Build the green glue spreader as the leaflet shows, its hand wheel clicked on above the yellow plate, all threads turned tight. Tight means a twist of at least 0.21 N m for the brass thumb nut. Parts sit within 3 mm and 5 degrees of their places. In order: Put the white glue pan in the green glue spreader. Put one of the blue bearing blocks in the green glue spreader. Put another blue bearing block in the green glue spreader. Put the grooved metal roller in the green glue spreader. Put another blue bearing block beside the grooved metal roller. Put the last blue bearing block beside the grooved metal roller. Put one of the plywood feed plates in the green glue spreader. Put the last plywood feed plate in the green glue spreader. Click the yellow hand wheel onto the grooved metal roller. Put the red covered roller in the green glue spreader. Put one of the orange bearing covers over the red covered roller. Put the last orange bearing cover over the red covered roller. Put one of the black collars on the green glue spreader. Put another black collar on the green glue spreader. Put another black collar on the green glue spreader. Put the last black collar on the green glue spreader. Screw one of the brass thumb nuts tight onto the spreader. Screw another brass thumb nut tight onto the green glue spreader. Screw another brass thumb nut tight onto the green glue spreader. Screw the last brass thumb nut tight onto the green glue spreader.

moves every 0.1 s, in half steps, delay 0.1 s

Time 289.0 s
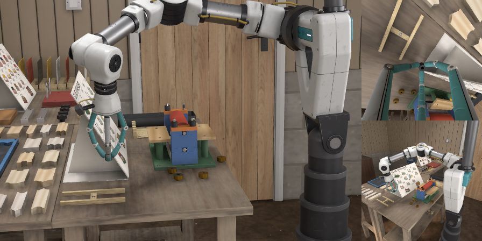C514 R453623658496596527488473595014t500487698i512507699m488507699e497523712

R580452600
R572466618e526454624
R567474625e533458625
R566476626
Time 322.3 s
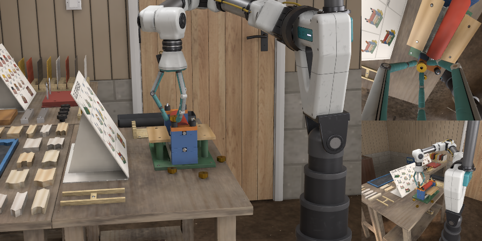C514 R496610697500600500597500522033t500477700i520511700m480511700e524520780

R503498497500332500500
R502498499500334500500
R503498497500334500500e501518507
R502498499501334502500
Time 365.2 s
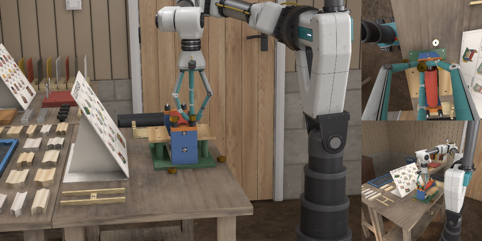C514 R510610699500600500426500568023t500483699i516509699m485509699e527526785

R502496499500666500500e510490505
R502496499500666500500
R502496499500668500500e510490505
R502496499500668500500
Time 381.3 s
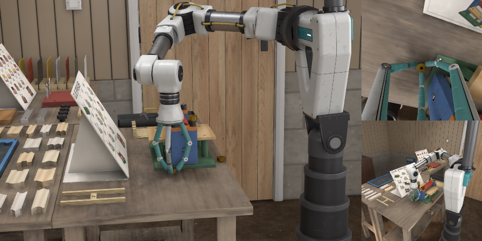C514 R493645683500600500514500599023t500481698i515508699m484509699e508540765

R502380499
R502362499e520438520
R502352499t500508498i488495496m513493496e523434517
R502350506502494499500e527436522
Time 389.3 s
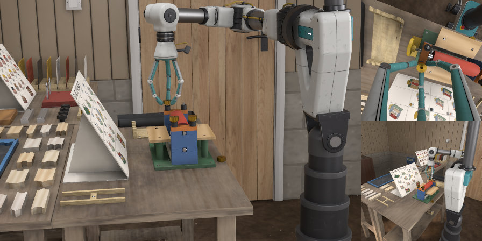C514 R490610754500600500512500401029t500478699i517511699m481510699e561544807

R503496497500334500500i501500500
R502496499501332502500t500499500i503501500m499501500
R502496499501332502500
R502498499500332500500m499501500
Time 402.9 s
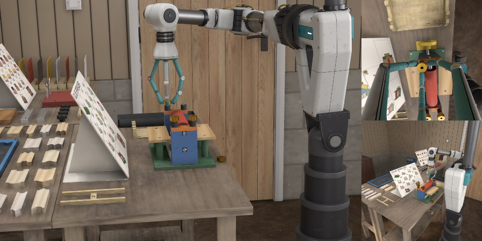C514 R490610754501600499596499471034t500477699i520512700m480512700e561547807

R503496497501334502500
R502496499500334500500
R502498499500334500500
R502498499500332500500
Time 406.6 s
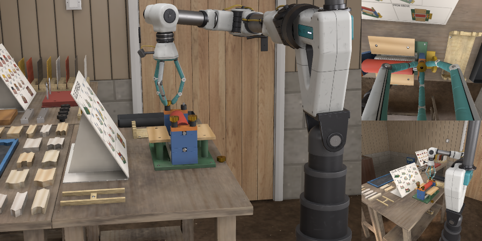C514 R491610754501600500555500584022t500482698i515510699m486509699e561548807

R502496499500668500500
R502494499500668500500
R502496499500668500500
R502496499500668500500
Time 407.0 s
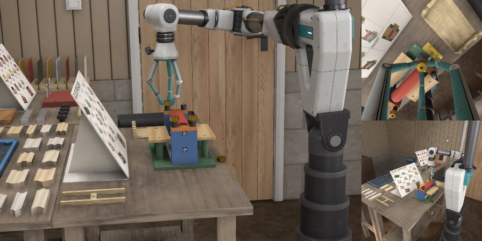C514 R490610754501600499600500510022t500482698i515510699m486509699e561547807

R502496499500668500500
R502494499500668500500i488492495m512489495
R502494499502668499500
R502494499502668499500
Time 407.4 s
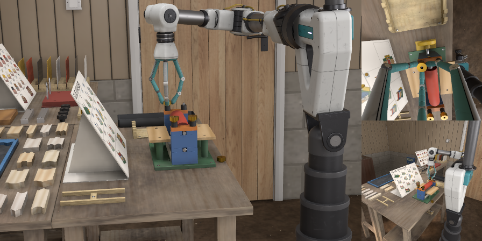C514 R490610754500600499570499429023t500482698i516510699m486509699e562548807

R503496500502666499500
R503494500500666500500
R504494499500666500500
R504494499500660500500t500507498i490494496m509492496
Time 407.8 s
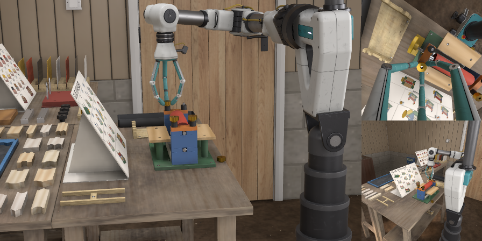C514 R490610754500600499489499401023t500482698i516509699m486509699e561548807

R504496499500620500500t500502499i497498499m503497499
R504498499500566500500t500499500i501500500m499500500
R503498497500486500500t500499500i501501500m499501500
R503498497500418500500t500498500i501501500m498500500
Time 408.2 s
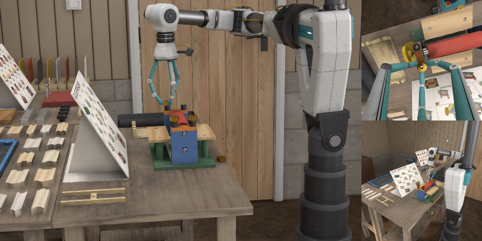C514 R490610754500600499435499424025t500481699i517510699m485511700e562548807

R503498497500370500500t500498500i502501500m498500500e501492502
R502498499500348500500
R502496499501340502500i501500500m498501500
R503498497500338500500m498501500
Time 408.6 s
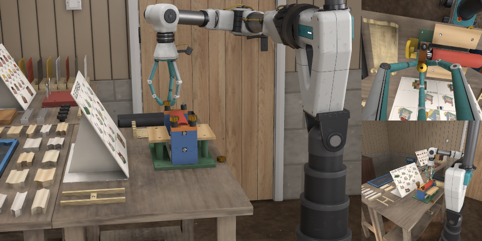C514 R490610754500600499503499400030t500479699i519511699m482511700e562547807

R503498497500336500500t500499501
R503498497500336500500t500498501i501501500
R503496497500336500500m499500500
R503496497500338500500
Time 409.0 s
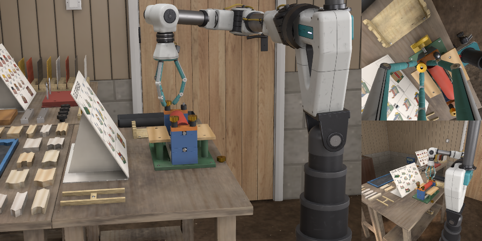C514 R490610754501600499571499430032t500478699i520511699m481512700e561547807

R503496497500338500500
R502498499498338501500
R502498499498336501500
R502498499498336501500
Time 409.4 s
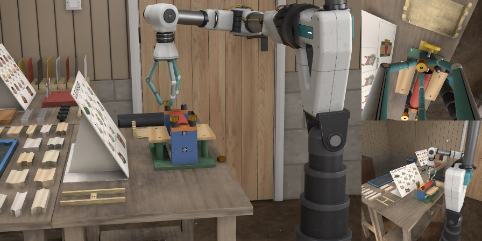C514 R491610754501600499600499509033t500477700i520512699m480512700e561548807

R502496496501336502500
R502496496501336502500
R502498496500336500500
R502498499500338500500
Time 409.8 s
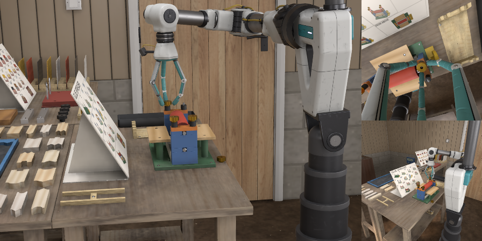C514 R490610754501600500557500582033t500477700i520512699m480512700e561548807

R502498499500338500500e505494503
R502496499500338500500
R503496497500336500500
R503496497500336500500
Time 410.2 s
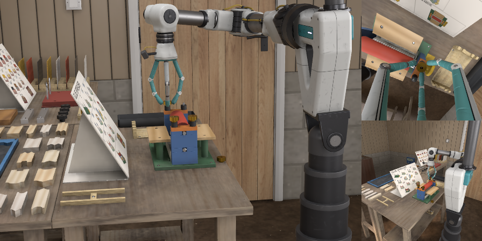C514 R490610754500600500474500597033t500477700i520512699m480512700e561548807

R503498497500336500500
R502498499500344500500
R502498499500386500500
R502498499500432500500
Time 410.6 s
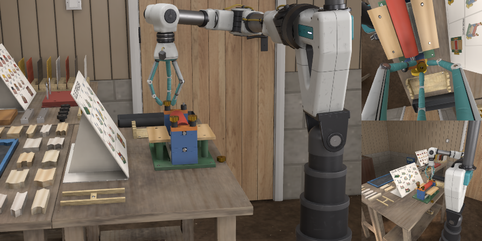C514 R490610754500600500410500544033t500477700i520512699m480512700e561548807

hold
hold
R503496497
hold
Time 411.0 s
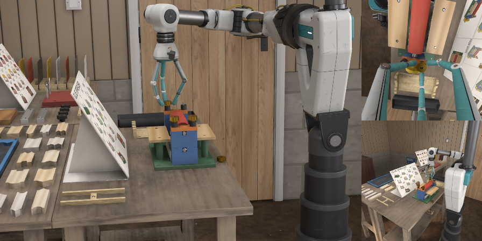C514 R490610754500600500403500525033t500477700i520512699m480512700e561548807

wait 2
Rt500506500i496497500m505497500
Rt500511500i491495500m510494500
Rt500506500i495497500m505497500
Rt500505498i494497498m507496497
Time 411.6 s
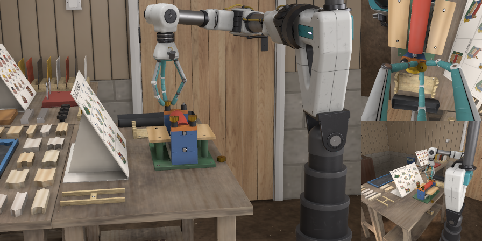C514 R491610754500600500403500525024t500482700i516509700m484509701e561548807

Rt500513494i484491493m517490492
Rt500514494i483490492m519489491
R502496499500522500500m517490493
R502496499500562500500
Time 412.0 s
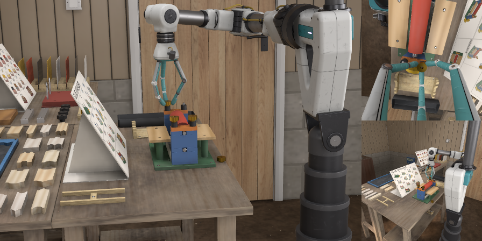C514 R490610754500600500403500525022t500482699i516509699m485508699e561548807

R500496497500600500500
R502496496500624500500
R503496497500634500500
R503496497500636500500t500515495i482490493m518490492
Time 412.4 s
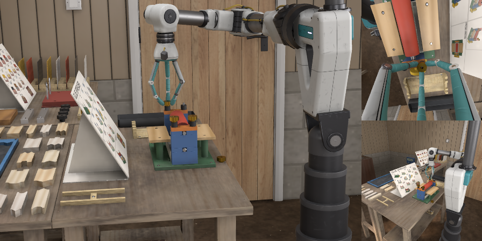C514 R490610754500600500427500568022t500482699i516508698m485508699e561548807

R502496499501638502500t500513496i484491494m517491493
R502496499501638502500e505494503
R502496499501638502500
R502496499500638500500
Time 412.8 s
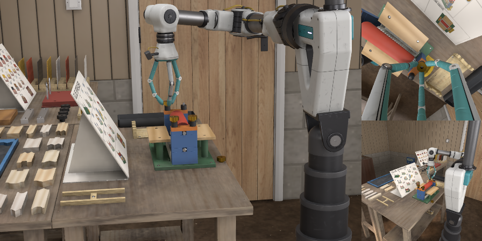C514 R491610754500600500491500600022t500482699i516508699m485508699e561548807

R502496499500640500500t500516495i481490492m519489492
R502496499500640500500t500518494i478488491m522487491
R502496499501640502500t500520493i475487489m524486489
R502496499501638502500
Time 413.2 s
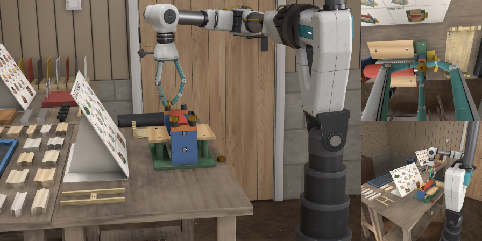C514 R490610754501600500561500579022t500483699i515508698m485508699e561548807

R502494499501638502500i476486489
R503494500500638500500m525487489
R503494500500628500500
R503494500500612500500
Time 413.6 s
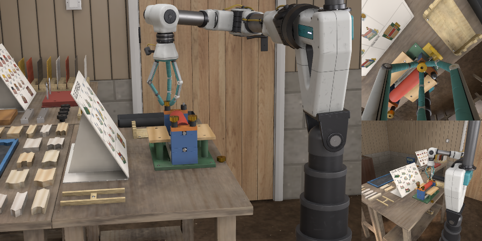C514 R490610754500600500598500518021t500483698i516508698m485508699e561548807

R503494500500596500500
R504494499500586500500
R504494499500580500500t500519493i474488489m523483489
R504494499500578500500i473491489m522481488
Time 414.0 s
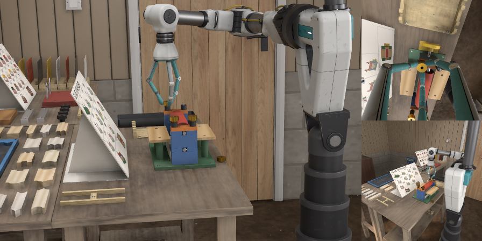C514 R490610754500600499594499466021t500483698i517505698m488512699e561548807

R504494499500578500500i472493490m520479489e505492503
R503494497500578500500
R503494497500578500500i472494490m520478489
R503494497500578500500
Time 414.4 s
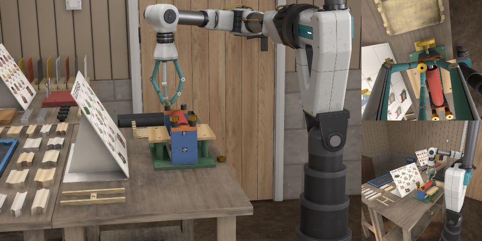C514 R490610754500600499572499431021t500484698i517505698m487511699e562547807

R503494497500578500500i471496489m520477488
R503494497502578499500m519476488
R503494497502578499500
R503494497500578500500i470498489m519474488
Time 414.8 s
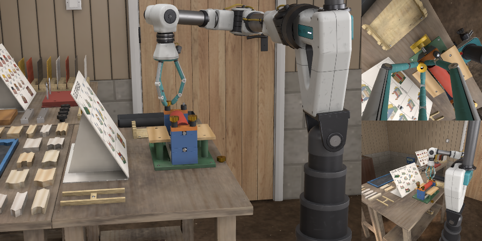C514 R490610754500600499539499408021t500484698i516504698m487512699e561548807

R503494497501570502500
R503494497501556502500i469500489m517472488
R502494496500542500500
R502494496500534500500t501517494i468502489m516470488
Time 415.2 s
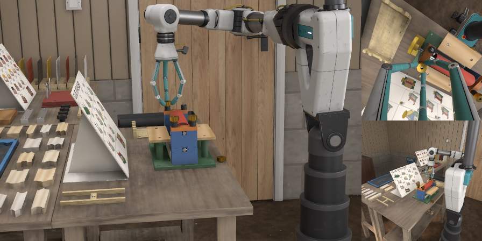C514 R491610754500600500505500400021t500484698i516504698m488513699e562548807

R503496497500496500500t501517494i468504489m516469488
hold
Rt501518494i468505489m515468487
hold
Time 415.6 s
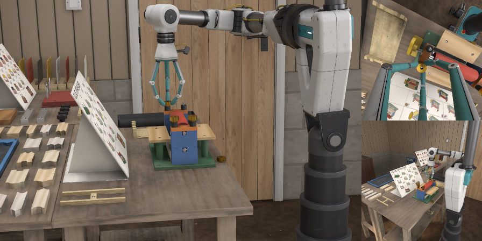C514 R491610754500600500504500400021t500484698i515505698m486512699e562548807

hold
Rt501513496i479497493m517482491
Rt500504499i492501498m505492498
Rt500499500i500501500m500501500
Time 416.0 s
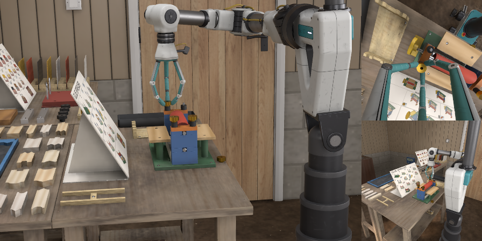C514 R491610754500600500505500400022t500483698i516504698m486512699e562548807

Rt500499500i501502500m498500500
Rt500498500i501502500m498500500
Rm498500500
Ri500501500
Ri500501500
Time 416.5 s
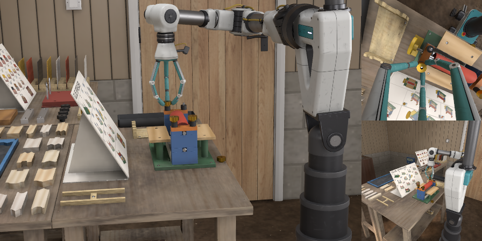C514 R491610754500600500504500400027t500480698i519506698m483513699e561548807

R502496499t500498500i501502500m498501500
R502478499500494500500t500494500i504505500m495502500
R502460499501484502500t500494501i504506501m494501500
R503452497501460502500t500495501
R505456496501438502500i502503501m498499500
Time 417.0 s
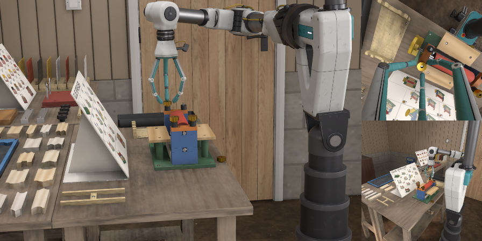C514 R490606754500600500511500401039t500474699i522512699m477514699e561547807

R506466492501422502500
R505476488501414502500
R507484481501410502500
R509492476501410502500
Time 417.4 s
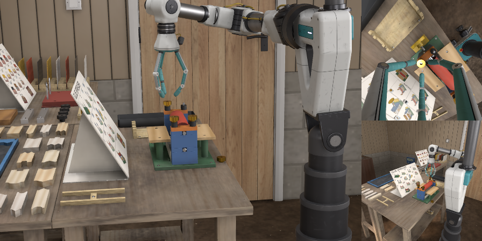C514 R491602753499600500552501415041t500473699i523513700m477514699e560547806

R510498472501410502500
R510500472501410502500
R512500471503410503500
R512500471503408503500
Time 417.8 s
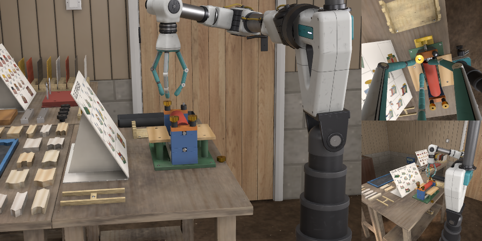C514 R492602749498600500586502449041t500473699i523513700m477514699e559548806

R512498471503408503500
R510498469501408502500
R510500469503410500500
R510500469504410502500
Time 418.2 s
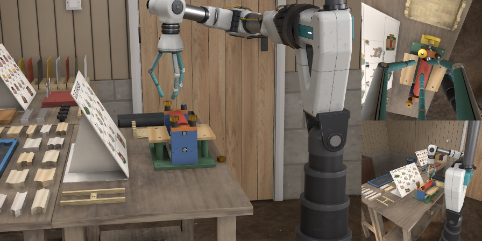C514 R493602745497600500600503495041t500473699i523513700m477514699e558548805

R512500471504410502500
R512500471504410502500e497496500
R512500471504410502500
R509500471504410502500
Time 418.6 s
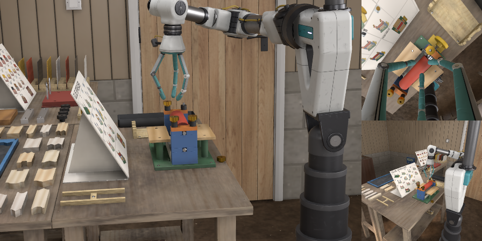C514 R495603741496600500591504542041t500473699i523513700m477514699e556549805

R510500469504408502500
R512500471504408502500
R512500471504408502500
R512500471506410500500
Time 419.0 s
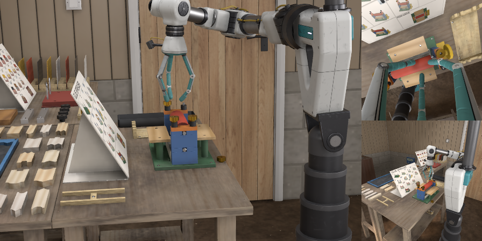C514 R496603737495600500560503580041t500473699i523513700m477514699e554549804

R510500469507410502500
R510500469507410502500
R510500469507410502500
R512500471507410502500
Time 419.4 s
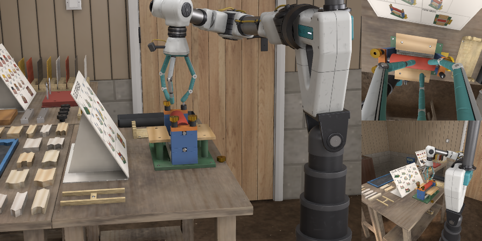C514 R497604732494600501516500599041t500473699i523513700m477514699e551551803

R512500471506410500500
R512500471506410500500
R512500471507410502500
R512500471508408501500e489498494
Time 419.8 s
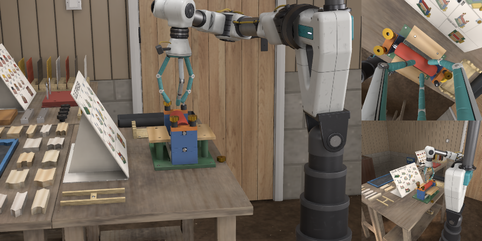C514 R498604728493600501468497595041t500473699i523513700m477514699e548552801

R512500471508408501500
R510500469508410501500
R510500469508410501500
R510500469508412501500
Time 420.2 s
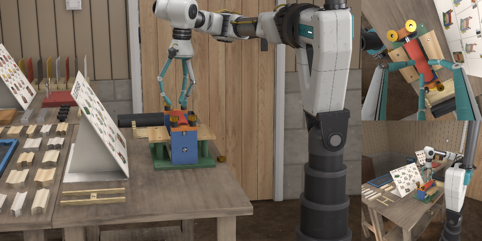C514 R500604724492600501427493568041t500473699i523513700m477514699e545552799

R510500472508414501500
R509500474508420501500
R510500478507432502500
R508498482506444500500
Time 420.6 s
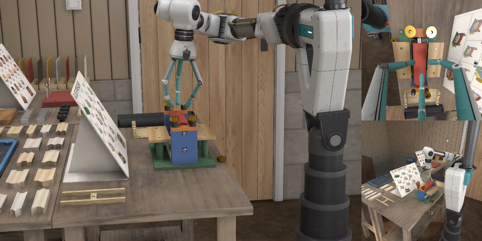C514 R501605720490600502405490530041t500473699i523513700m477514699e542553797

R507498486503462500500
hold
hold
hold
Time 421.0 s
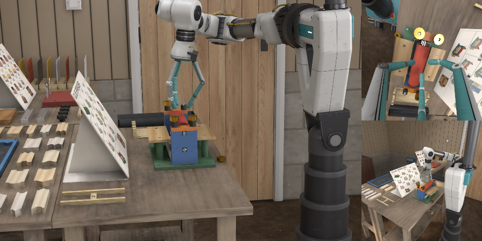C514 R501605719490600501402490514041t500473699i523513700m477514699e541554797

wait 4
R503500497
hold
hold
hold
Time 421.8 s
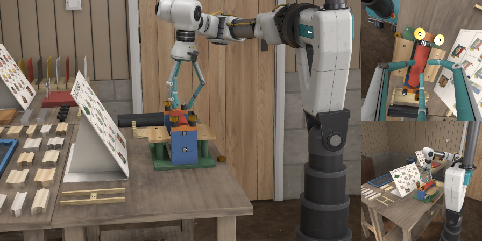C514 R501605719490600501401490514041t500473699i523513700m477514699e541554797

hold
B496500500
B484500500
B467500500
B453500500
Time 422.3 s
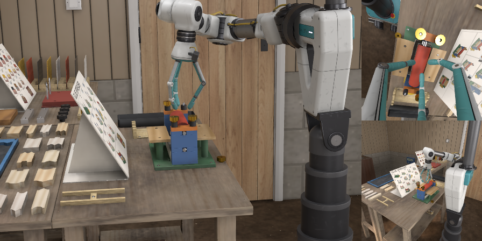C514 R504606719491600501401491514041t500473699i523513700m477514699e547554798

B446500500
B447500500
B455500500
B470500500
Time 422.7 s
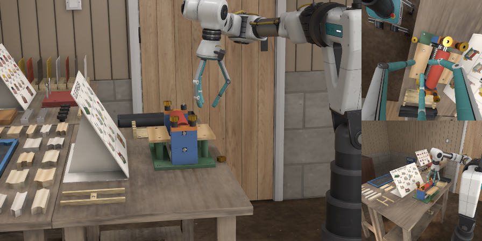C514 R526605722490599501402490514041t500473699i523513700m477514699e568554800

B486500500
hold
hold
hold
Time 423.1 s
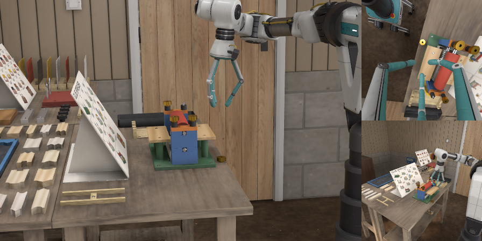C514 R531605722490600501401490514041t500473699i523513700m477514699e571554801

hold
hold
hold
R505514488e498518501
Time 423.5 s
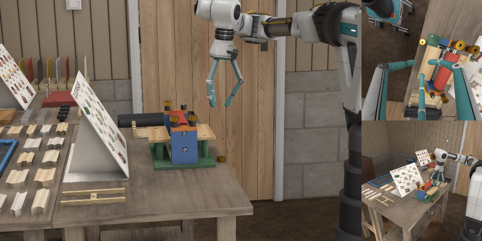C514 R531605723490600501402490514041t500473699i523513700m477514699e571554801

R507534475
R507562459
R503580446
R508596437
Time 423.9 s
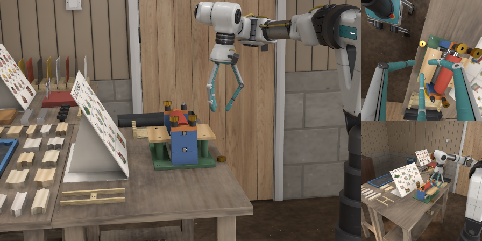C514 R532611719490600501402490514041t500473699i523513700m477514699e567559798

R514602434
R521604442
R526600453
R525584470
